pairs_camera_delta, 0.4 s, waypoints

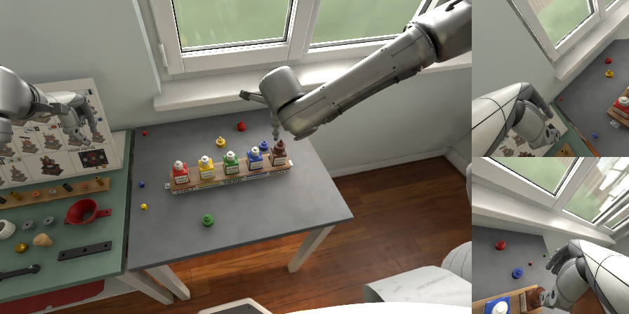R 132 -86 695, 0 63 78, 48 -68 55, 43, tips 14 21 134, 25 80 135, 7 80 135, -11 44 71. L -358 -56 566, 0 63 78, 2 78 -63, 13, tips 15 -30 134, 16 -71 135, 7 -47 80, -11 -44 71. Base. Head -13 51. Camera 657, 0 -63 -78

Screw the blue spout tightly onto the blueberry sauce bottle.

R: position x=-12 y=-14 z=+39 rotation rx=+0.2 ry=-23.8 rz=-29.2 grip=+1 thumb thumb_x=+0 thumb_y=-1 thumb_z=+0 index index_x=+0 index_y=+0 index_z=+0 middle middle_x=+0 middle_y=+0 middle_z=+0 ring ring_x=+0 ring_y=+0 ring_z=+0 | L: position x=+1 y=+0 z=+1 grip=+1 thumb thumb_x=+0 thumb_y=+0 thumb_z=+0 index index_x=+1 index_y=+1 index_z=+0 middle middle_x=+0 middle_y=+0 middle_z=+0 ring ring_x=+0 ring_y=+0 ring_z=-1 | base forward=+0 left=+0 turn_left=+0.0
